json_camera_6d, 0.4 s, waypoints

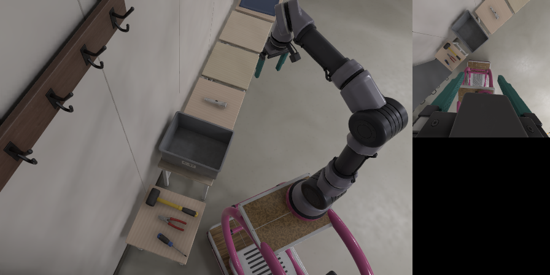R 226 -244 1104, -8 45 89, 91 -34 25, 80. Camera 2287, 8 -45 -89
{"arm": {"position": [0.226, -0.244, 1.104], "rotation": [-0.418, -0.824, 0.384, 0.905, -0.342, 0.252], "gripper": 0.080}}

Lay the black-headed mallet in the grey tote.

{"arm": {"position": [0.220, -0.236, 1.112], "rotation": [-0.425, -0.824, 0.375, 0.902, -0.348, 0.257], "gripper": 0.080}}
